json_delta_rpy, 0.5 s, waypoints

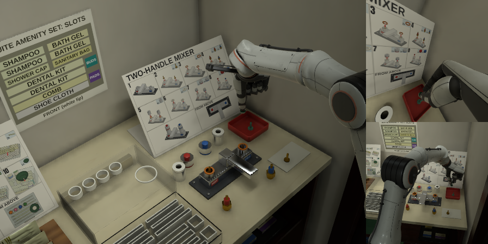R 727 -243 120, -1 1 -100, 55 -83 -1, 0, tips 22 54 177, 23 78 179, 9 62 97, -14 58 86, -30 57 78. Base. Camera -11 595 964, 61 -47 -64, -64 -76 -6

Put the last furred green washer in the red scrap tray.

{"arm": {"position": {"x": 4.4, "y": -5.1, "z": -40.4}, "rotation": {"roll": -0.5, "pitch": -0.1, "yaw": -0.6}, "thumb": {"thumb_x": 0.9, "thumb_y": 5.8, "thumb_z": -1.7}, "index": {"index_x": 0.3, "index_y": -4.8, "index_z": -1.2}, "middle": {"middle_x": 0.0, "middle_y": -0.1, "middle_z": -0.2}, "ring": {"ring_x": -0.3, "ring_y": 0.3, "ring_z": -0.1}, "little": {"little_x": 0.5, "little_y": -0.1, "little_z": 0.3}}}
